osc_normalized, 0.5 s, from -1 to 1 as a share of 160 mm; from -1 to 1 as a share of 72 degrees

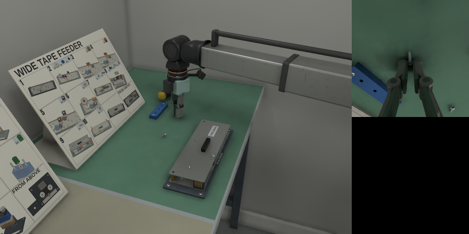R 917 -245 16, 0 0 -100, -81 59 0, 8. Base. Camera 578 673 561, 30 -81 -50, -94 -35 0

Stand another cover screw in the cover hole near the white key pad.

[0.000, 0.000, 0.096, 0.000, 0.000, 0.000, 1.00, 0.000, 0.000, 0.000]
